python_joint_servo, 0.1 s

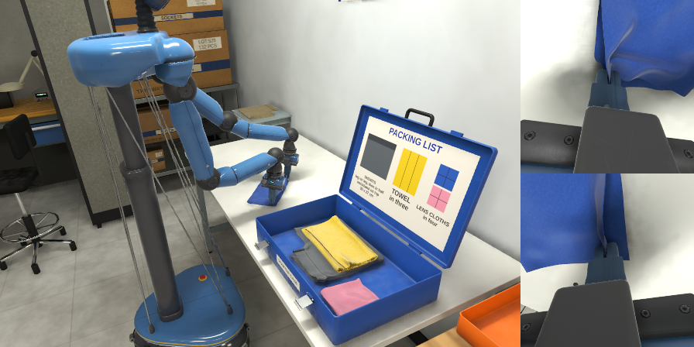R joints -11 3 95 5 -102 -38, 424 -132 23, -10 7 -99, 75 -64 -12, 2. L joints -17 40 39 -2 -85 -113, 595 68 22, -11 7 -99, -76 64 13, 2. Torso joints 737. Base. Camera -101 -1467 850, 30 85 -43, 93 -37 -7
right.servo_j([-0.186, 0.044, 1.654, 0.087, -1.786, -0.664])
right.gripper.move(0.002)
left.servo_j([-0.294, 0.690, 0.675, -0.036, -1.487, -1.974])
left.gripper.move(0.002)
torso.move(0.737)
base.move(0.000, 0.000, 0.000)

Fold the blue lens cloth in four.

right.servo_j([-0.186, 0.048, 1.645, 0.088, -1.780, -0.665])
right.gripper.move(0.000)
left.servo_j([-0.294, 0.702, 0.648, -0.038, -1.474, -1.971])
left.gripper.move(0.003)
